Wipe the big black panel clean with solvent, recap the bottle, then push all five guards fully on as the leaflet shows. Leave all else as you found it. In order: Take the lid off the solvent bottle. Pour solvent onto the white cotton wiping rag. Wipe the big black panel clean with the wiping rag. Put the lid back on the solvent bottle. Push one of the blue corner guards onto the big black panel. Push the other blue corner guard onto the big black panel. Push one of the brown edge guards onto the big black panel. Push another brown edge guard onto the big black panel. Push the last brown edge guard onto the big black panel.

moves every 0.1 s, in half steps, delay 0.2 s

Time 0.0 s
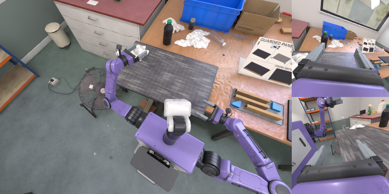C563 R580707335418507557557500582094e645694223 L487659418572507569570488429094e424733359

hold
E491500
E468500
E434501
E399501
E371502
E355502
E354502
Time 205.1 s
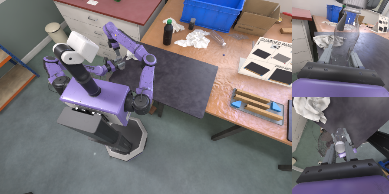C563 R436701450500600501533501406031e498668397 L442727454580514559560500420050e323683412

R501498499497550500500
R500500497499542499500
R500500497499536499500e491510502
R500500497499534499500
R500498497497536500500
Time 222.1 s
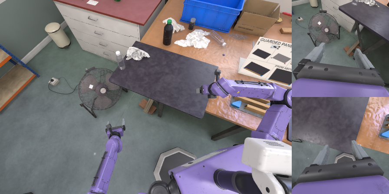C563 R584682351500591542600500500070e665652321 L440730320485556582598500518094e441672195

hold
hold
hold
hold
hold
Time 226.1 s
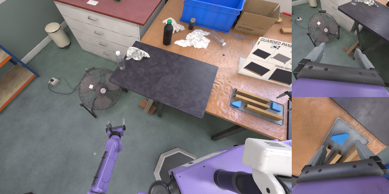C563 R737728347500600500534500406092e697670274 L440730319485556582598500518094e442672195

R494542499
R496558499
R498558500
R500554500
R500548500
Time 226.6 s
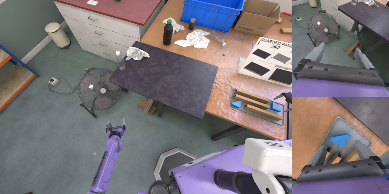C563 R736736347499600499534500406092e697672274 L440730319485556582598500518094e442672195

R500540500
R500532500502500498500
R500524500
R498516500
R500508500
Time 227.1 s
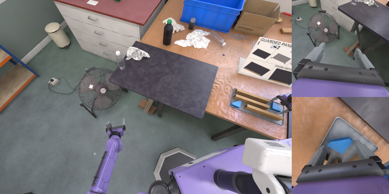C563 R736744347500600500534500406092e697674275 L440730319485556582598500518094e442672195

R500502500500500500460
R500500500500500500460
R500500500500500500460
R500500500500500500490
R500500500500500500490
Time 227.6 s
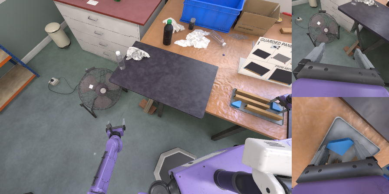C563 R736745347500600500534500406081e697674275 L440730319485556582598500518094e442672195

R500500500500500500490
R500492500
R500462500
R498428498
R492406497
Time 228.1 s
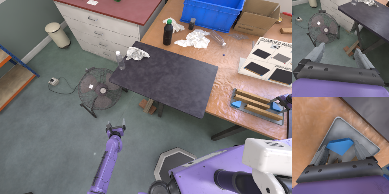C563 R736744347500600500534500406081e697674275 L440730319485556582598500518094e442672195

R479404495500496500500
R442420489498482500500
R405440480498468502500e503482445
R370458474498456502500e501482433
R353466469498452502500e500486436
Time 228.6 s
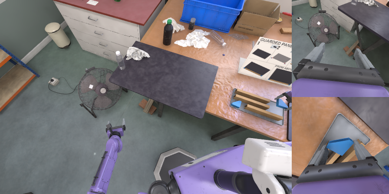C563 R728726346501600500541500409081e698671267 L440730319485556582598500518094e442672195

R347470467498450502500e497488446
R345472468498450502500
R347476469498448502500
R345480470498448502500
R347488467498450502500
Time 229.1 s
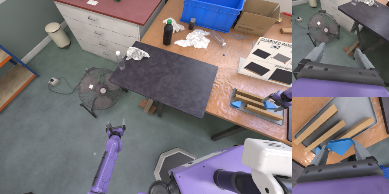C563 R697719340501600500571499429081e697668256 L440730319485556582598500518094e442673195

R345492468498450502500
R347498467500450502500e501500510
R347504469498450502500
R347510471498450502500
R349518473498450502500
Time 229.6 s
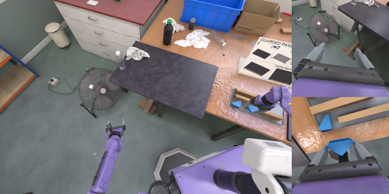C563 R665718333501600501591499459081e697668256 L440730319485556582598500518094e442672195

R350524479500450502500
R349528483500450502500
R346532492500450502500
R344536494498450502500
R341538488498450502500
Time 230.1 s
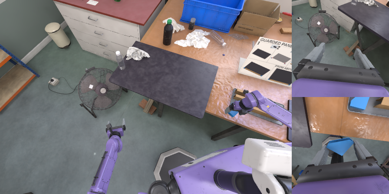C563 R633722329501600500600499495081e697670275 L440730319485556582598500518094e442672195

R342540478500450502500
R361544468500456502500
R388554462500462502500
R429562467500476502500e456528562
R462570473
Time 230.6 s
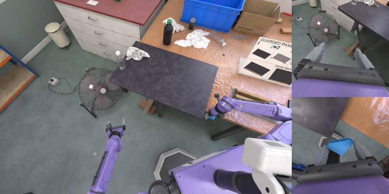C563 R603731325501600500596499528081e684673306 L440730319485556582598500518094e442672195

R487570479498496502500
R500564484
R504548487
R505532489
R501516494
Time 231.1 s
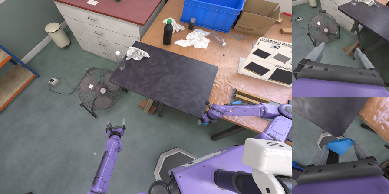C563 R598745321500600500594500533081e681678310 L440730319485556582598500518094e442672195

R501508496
hold
hold
hold
hold
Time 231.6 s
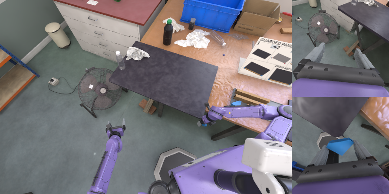C563 R599747320500600500594500533081e681678310 L440730319485556582598500518094e442672195

hold
hold
hold
R498498502
R497498506
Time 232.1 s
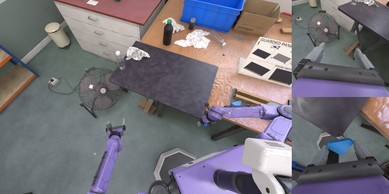C563 R599747320500600500594500533081e681678310 L440730319485556582598500518094e442672195

R493498511502500500500
R494500513
R494500513
R495500511
R495498511
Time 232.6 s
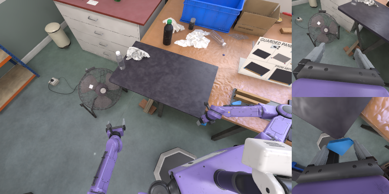C563 R598747322500600500594500533081e680678311 L440730319485556582598500518094e442672195

R496498513
R496500515
R496500515
R496498515
R496498513
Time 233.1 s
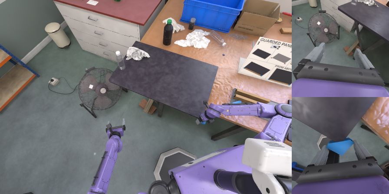C563 R597747324500600500594500533081e678679312 L440730319485556582598500518094e442672195

R496498513
R494498513
R494498513
R496498513
R496498513
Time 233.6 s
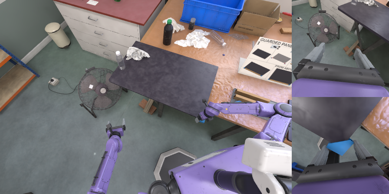C563 R596747327500600500594500533081e678679313 L440730319485556582598500518094e442672195

R496498513
R496498513
R496498513
R496498513
R496498513
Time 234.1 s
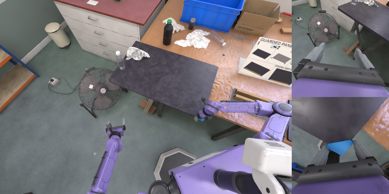C563 R595747330500600500594500533081e676679315 L440730319485556582598500518094e442672195

R496498513
R496498515
R496498513
R500500498
R499498496
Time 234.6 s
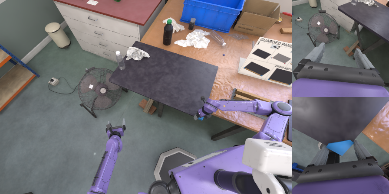C563 R594747332501600500594500533081e675679316 L440730319485556582598500518094e442672195

hold
hold
hold
hold
R500498500500502500512
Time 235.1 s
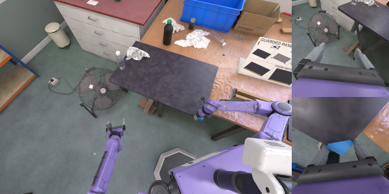C563 R594747331500600500594500533081e675679315 L440730319485556582598500518094e442672195

hold
hold
R500498500500500500500
hold
hold
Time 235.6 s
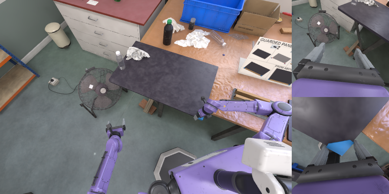C563 R594747331500600500594500533081e676679315 L440730319485556582598500518094e442672195

hold
hold
hold
hold
R501500496
